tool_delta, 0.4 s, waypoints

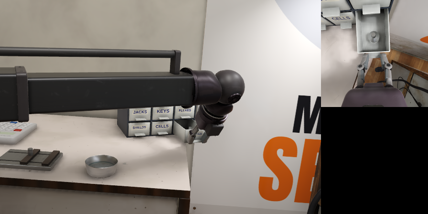R 113 287 818, -20 82 54, 94 0 34, 27. Camera 305, 1 25 97, 100 -6 0

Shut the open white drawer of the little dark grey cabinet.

R526500520500499500473
